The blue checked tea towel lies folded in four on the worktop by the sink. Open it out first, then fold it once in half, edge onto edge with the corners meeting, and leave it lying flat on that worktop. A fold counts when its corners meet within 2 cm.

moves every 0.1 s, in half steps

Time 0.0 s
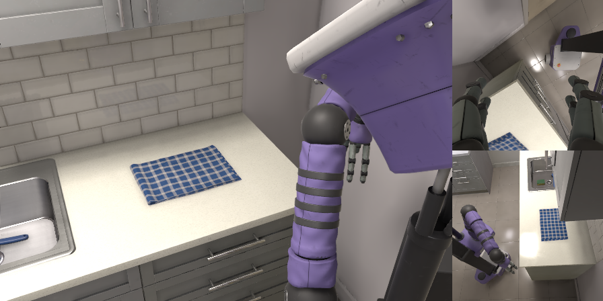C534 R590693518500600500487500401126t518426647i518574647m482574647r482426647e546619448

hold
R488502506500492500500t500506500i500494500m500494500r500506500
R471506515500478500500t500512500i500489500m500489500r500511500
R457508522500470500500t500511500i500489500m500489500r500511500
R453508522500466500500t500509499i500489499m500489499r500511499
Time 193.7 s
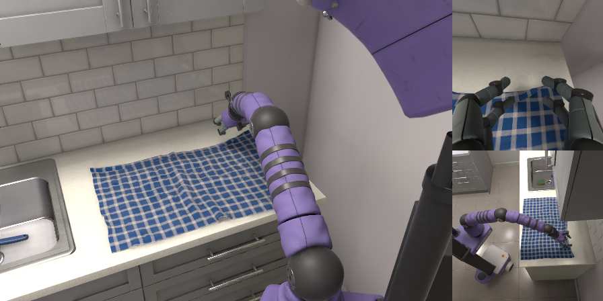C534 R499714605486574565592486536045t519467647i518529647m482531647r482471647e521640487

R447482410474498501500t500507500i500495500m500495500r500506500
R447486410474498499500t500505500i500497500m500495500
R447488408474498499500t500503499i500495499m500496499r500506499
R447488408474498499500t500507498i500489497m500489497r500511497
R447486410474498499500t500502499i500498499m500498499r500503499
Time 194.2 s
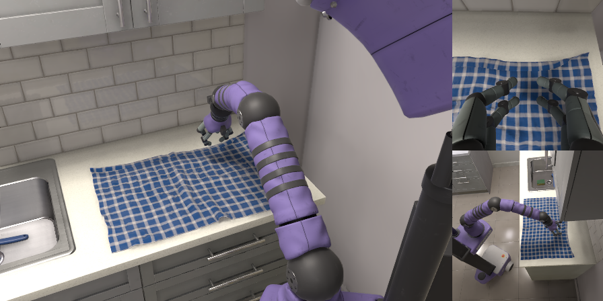C534 R484710579485588546592495540027t519478646i518521646m482521646r482479646e513626475

R447486410474498497500t500499501i500502501m500502501r500498501
R447488410474498497500
R445490410474500495500e479480471
R443492412476500493500
R441496414476498493500r500499500
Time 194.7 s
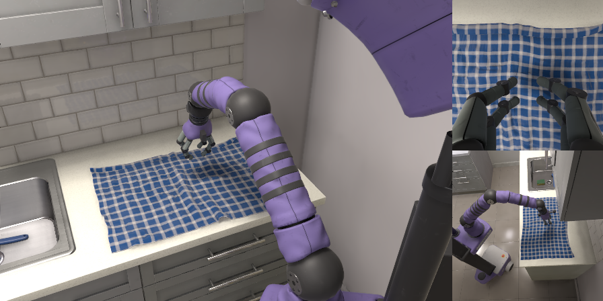C534 R469708554489596524591501541030t519477647i518523647m482523647r482478647e506619466

R439500414476498493500
R437504416478500491500
R435508416480500489500
R433510416482500489500
R435510416484500491500
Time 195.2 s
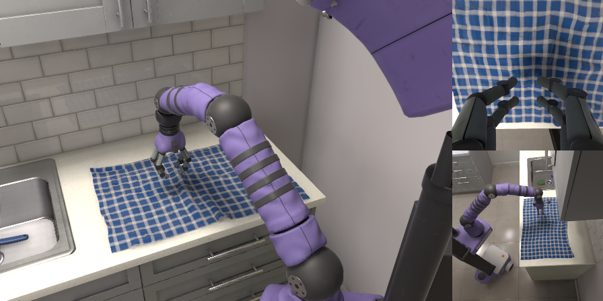C534 R452709529498600504591500541030t519477647i518523647m482523647r482477647e495621460

R435512416
R435512414
R435510414
R437512416
R437520418e475500469
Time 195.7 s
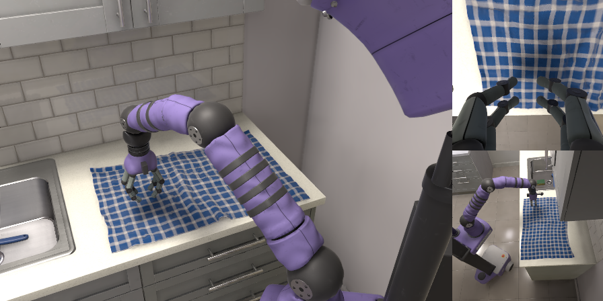C534 R434713506500600500591500541030t519477647i518523647m482523647r482477647e487619449

R437530422
R444546434
R450558446
R463558461
R475552475
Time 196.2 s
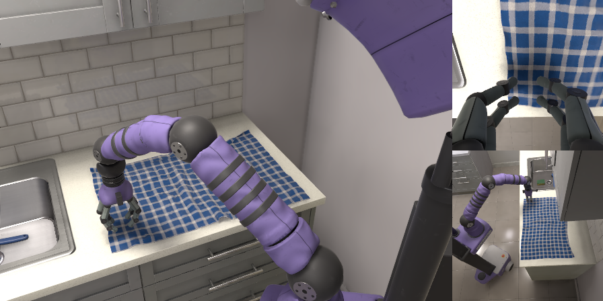C534 R419725489500600500591500541030t519477647i518523647m482523647r482477647e478624444

R487542486
R496528496
R500514500
hold
hold
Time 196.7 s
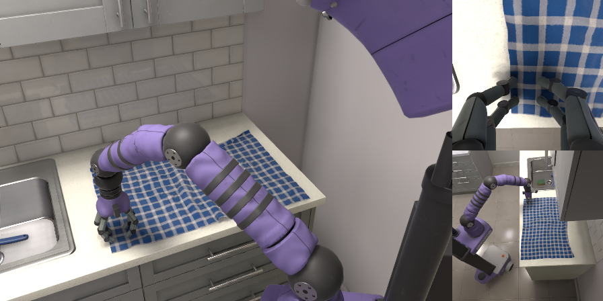C534 R417732487500600500591500541030t519477647i518523647m482523647r482477647e475628444

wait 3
R500500500
R500502500
R500504500
R500502498
R500502490
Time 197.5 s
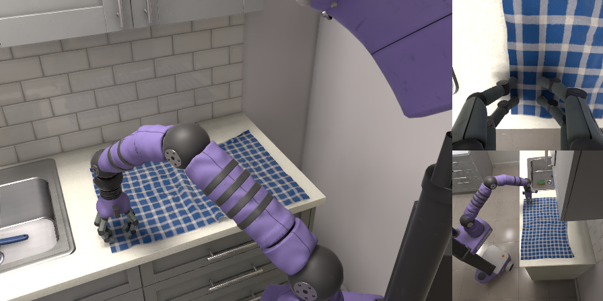C534 R417733487500600500591500541030t519477647i518523647m482523647r482477647e475628444

R497502482
R495502472
R495502468500502498500
R497502470
R497504478t500501500r500499500
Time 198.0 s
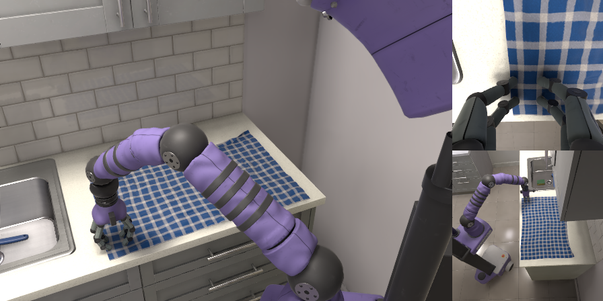C534 R416733480500600500591500540030t519477647i518523647m482523647r482478646e474626440

R500504488
hold
Rt499500500r500498501
hold
R500496500
R502480502t500499500
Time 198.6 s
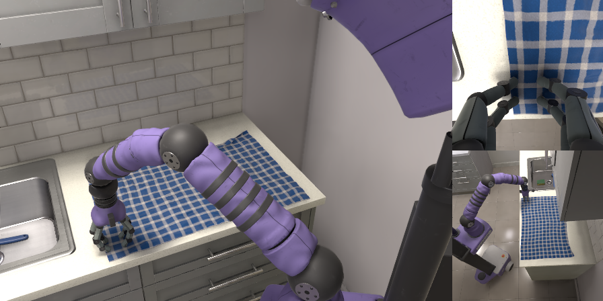C534 R416732479500600500591500540029t518478647i518523647m482523647r482477647e474626439

R504462508
R513442518r500500499
R523432531
R538438551504500502500r500501500
R551450568510502504500
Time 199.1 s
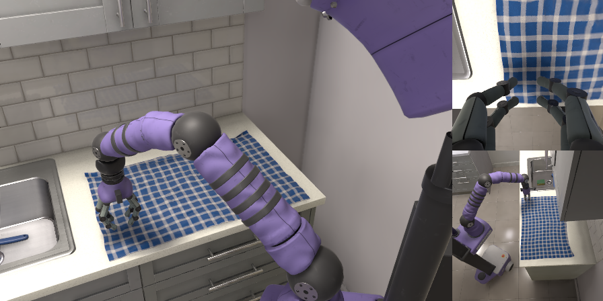C534 R422717488499600503592500540030t518477647i518523647m482523647r482477647e480619439

R559470578514502505500
R563486582516502505500
R565494582516502505500
R565496582516502505500
R565498582516502505500
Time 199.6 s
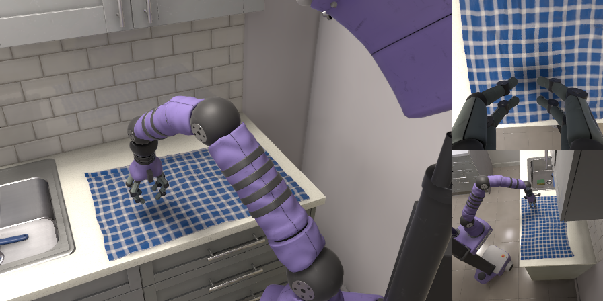C534 R440714511494598517592499538030t518477647i518523647m482523647r482477647e490613443

R565498584518502505500
R565498584518504507500e535492527
R565496582516504507500
R565496582516502505500
R565498582516502505500
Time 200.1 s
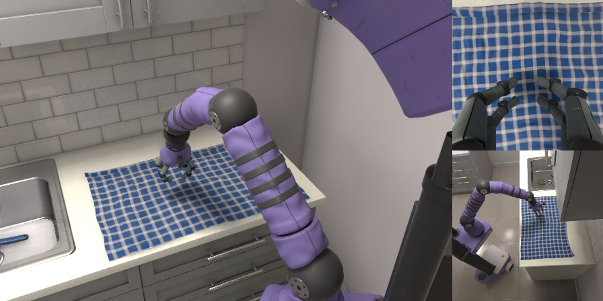C534 R458713534489594533593498536030t518477647i518523647m482523647r482477647e498612451

R565498582516502505500
R565498582516502505500
R563498580516502505500
R565498582516502505500
R565498584518502507500
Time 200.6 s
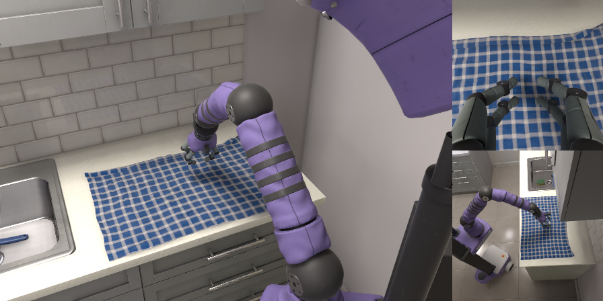C534 R475712558485587547594498533030t518477647i518523647m482523647r482477647e508614460

R563498584518504507500
R565498582516504505500
R565498582516502505500
R565500582516502507500
R563502584516502507500
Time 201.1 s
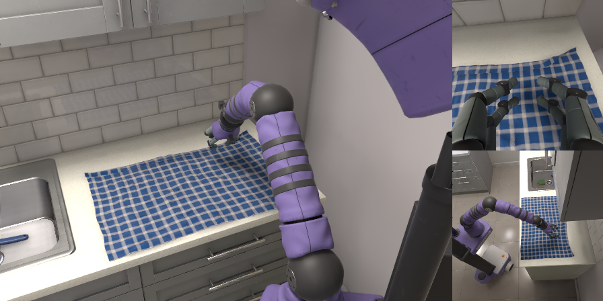C534 R493712581481578560595499531030t518477647i518523647m482523647r482477647e521620473

R559508584516502505500
R557514584516502505500
R555520586514502505500
R555526586512502506500
R551532586512502504500
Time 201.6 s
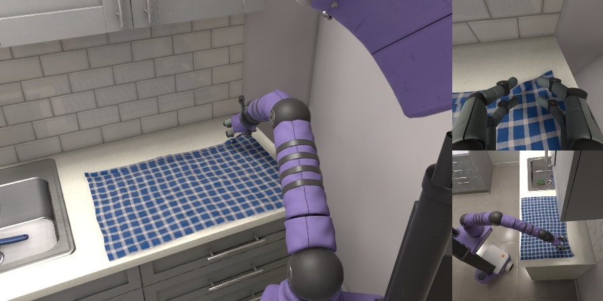C534 R509717606479569570596500529030t518477647i518523647m482523647r482477647e534636486

R545534584512502504500
R539534575510500504500
R532530563508500504500e527596531
R528522547508502502500
R519514533506502502500
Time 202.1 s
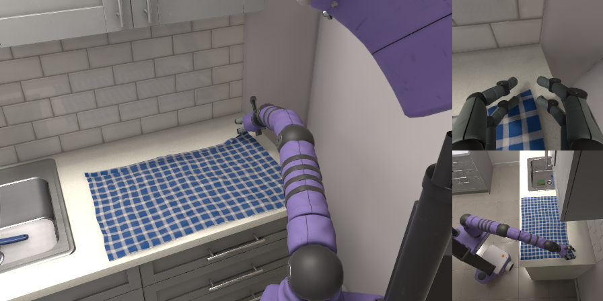C534 R518725623479562575596500528030t518477647i518523647m482523647r482477647e541661496

R507506518
hold
hold
hold
R500506496
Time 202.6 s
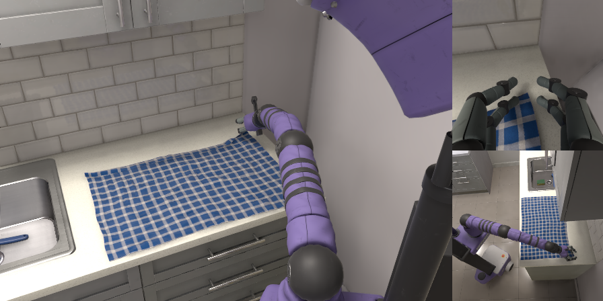C534 R519726624478562576596500528030t518477647i518523647m482523647r482477647e541666497

R498514494498500500500
R496518496
R494520498498500498500
R496514504
R496506506
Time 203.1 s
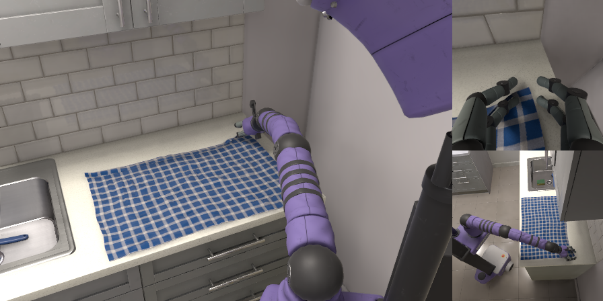C534 R518730624479563575596500527030t518477647i518523647m482523647r482477647e540668497

hold
hold
R500500500
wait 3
Rr500499499
R500502500
hold
Rr500499500
R500502500
Rt500503500i500497500m500497500r500501501
Rt500505500i500495500m500495500r500503501
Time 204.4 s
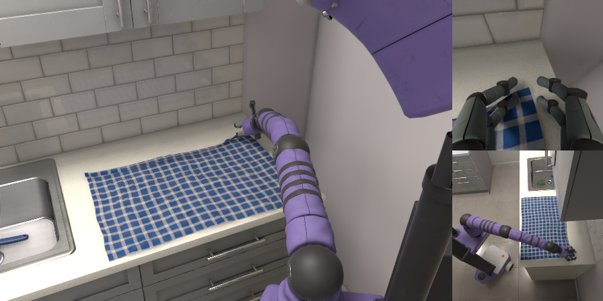C534 R518730625479563575596500527029t518477647i518522647m482523647r482477646e539670498

Rr500504501
Rt500505500i500495500m500495500r500505500
Rt500505500i500495500m500495500r500505500
Rt500505500i500495500m500495500r500506500
Rt500505500i500495500m500495500r500505500
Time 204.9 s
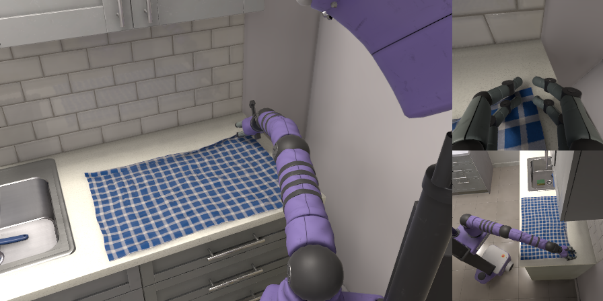C534 R517730625479563575596500528013t518486647i518515647m482515647r482482647e539670498

Rt500505500i500495500m500495500r500506500
Rt500505500i500495500m500495500r500506500
Rt500505500i500495500m500495500r500506500
Rt500505500i500495500m500495500r500506500
Rt500505500i500495500m500494500r500506500
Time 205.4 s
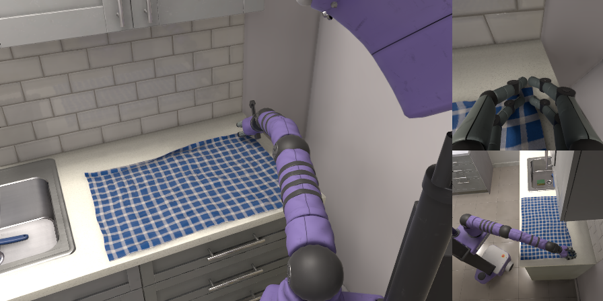C534 R518730625479563575596500527000t518493647i518508647m482510647r482488647e539670498

Rt500505500i500494500m500493499r500507499
Rt500506499i500494499m500493499r500507499
Rt500506499i500492499m500493499r500508499
Rt500504498i500494497m500495498r500506498
Rt500509496i500486494m500488494r500513494
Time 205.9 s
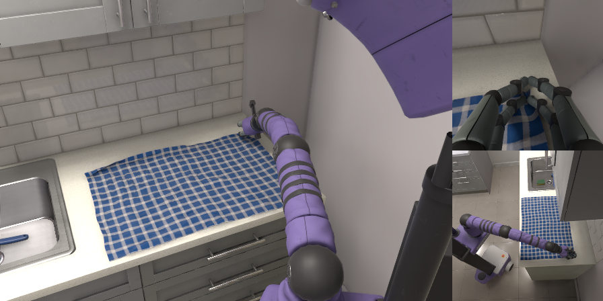C534 R518730624479563575596500528000t518495648i518507649m482507648r482490649e539670498

Rt500514493i500479489m500481490r500520490
Rt500518491i500475486m500476487r500525487
Rr500525487
R500496500
R502486496
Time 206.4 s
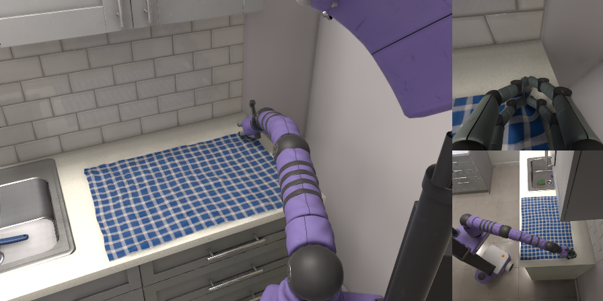C534 R517729624479563575596500528000t518497647i518507648m482505647r482490648e539669498

R502476494
R504466492
R504460490
R504460490
R502468492
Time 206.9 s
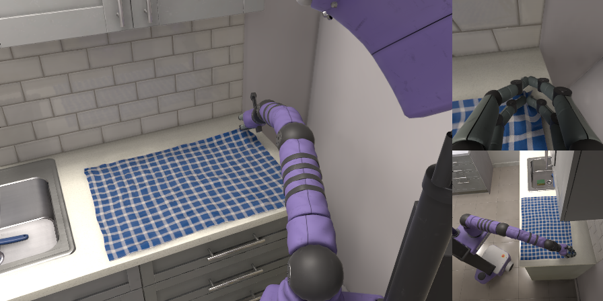C534 R518720622479563575596500527000t518497647i518507648m482505647r482490648e541659496

R500484496
hold
hold
hold
hold
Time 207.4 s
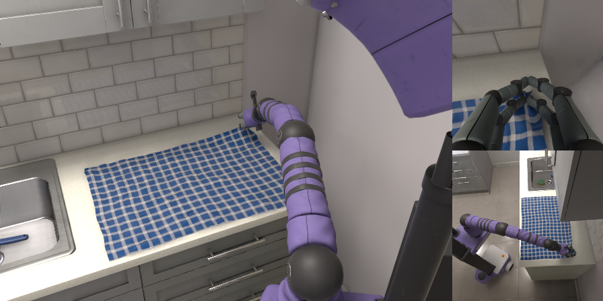C534 R518719622479563575596500528000t518497647i518507648m482505647r482490648e541657495

hold
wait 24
R505486482
R509472462
R512454446
R512448440
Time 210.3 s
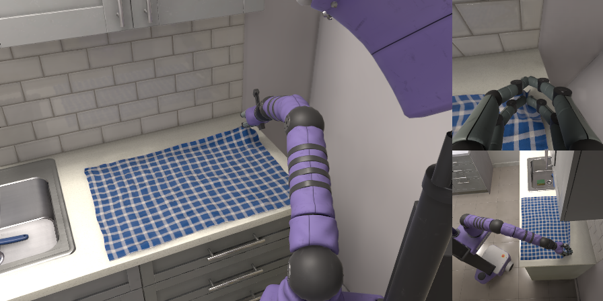C534 R520712613479563575596500527000t518497647i518507648m482505647r482490648e544644491

R514440433
R515442427
R515454419
R517474413
R517502411
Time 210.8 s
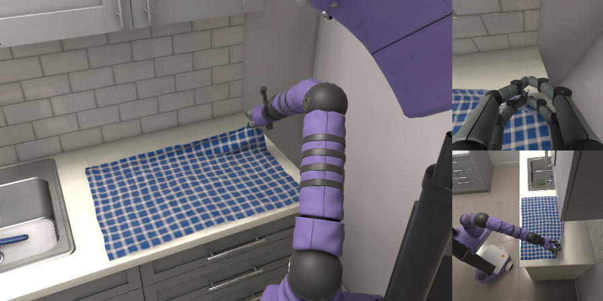C534 R524700591479563575596499527000t518497647i518507648m482505647r482490648e551621475

R517530413
R515552423
R513562429
R512568434
R512568438
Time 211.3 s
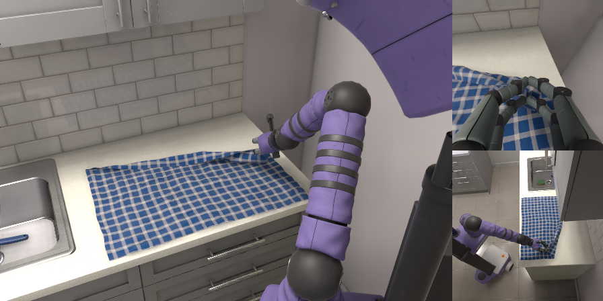C534 R528716570479563575596500527000t518497647i518507648m482505647r482490648e562617469

R510562448
R507556460e518518511
R505544474e510518512
R503532482e508514510
R502516490e504508506
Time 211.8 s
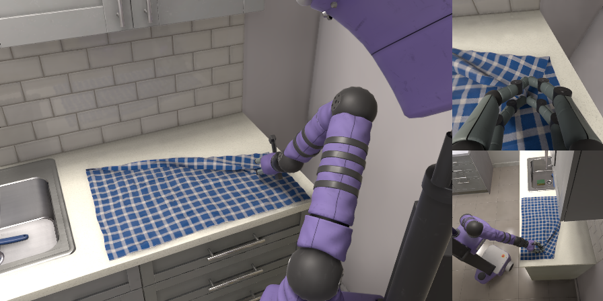C534 R530728561479563575596500527000t518497647i518507648m482505647r482490648e567622471

R500504498e500502502
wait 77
Rt501512493i500480489m500483490r500520489
Rt501500497i500494495m500496496r500507495
Rt500488499i500508498m500510499r500495498
Rt500487500i500512499m500513500r500491499
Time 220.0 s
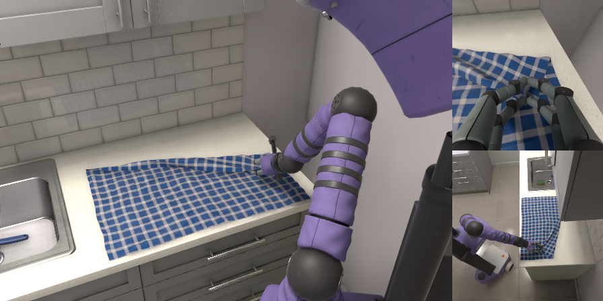C534 R530728562479563575596500527000t519493646i518507646m482507646r482491646e567622472

Rm500514501r500490500
Ri500507501m500508501r500494501
Rt500498500m500502500
hold
hold
R502482496
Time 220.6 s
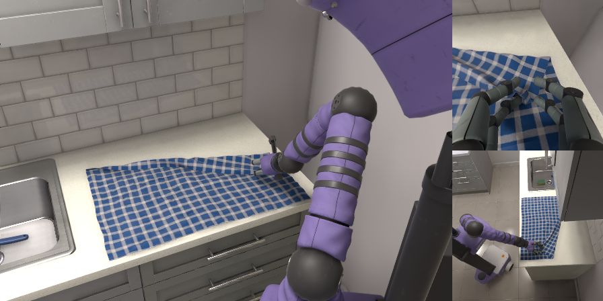C534 R530728562479563575596500527020t518482647i518518647m482518647r482482647e567622472

R500462494
R490444490
R474436489500498500500
R444444490502496502500
R418460493502492502500t500498500i500503500m500502500r500498500
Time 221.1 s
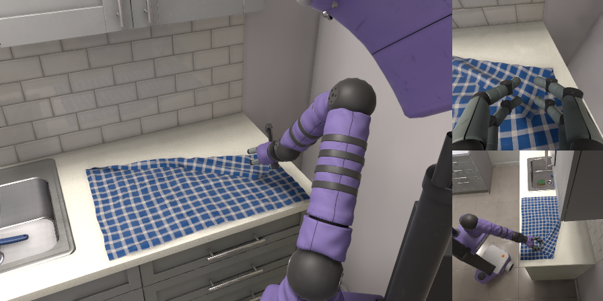C534 R523714559477562575596500529020t518482647i518518647m482518647r482482647e561612464

R402480498504490502500t500495500i500505500m500505500r500495500
R396492500504490502500
R396498500504490502500
R394500500504490502500
R396500500504492502500
